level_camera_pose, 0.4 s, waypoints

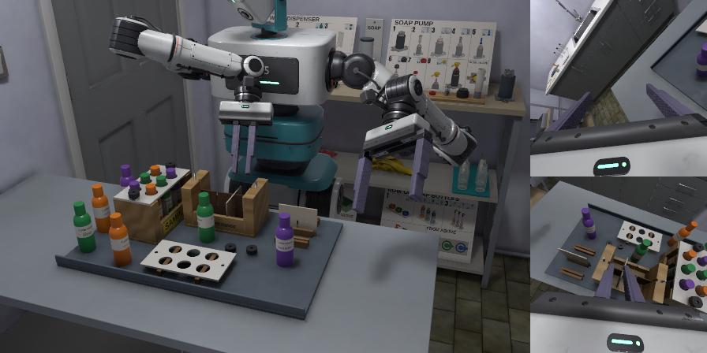R -70 551 1140, -9 78 -62, -99 -2 12, 22. L 216 487 862, -26 57 -78, -61 53 59, 128. Base. Camera 1541, -1 45 89, 100 2 0
R482638535491578438401498512022 L554622466474557422439553559128 B500500500

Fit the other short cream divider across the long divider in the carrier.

R492635529516582445405496468022
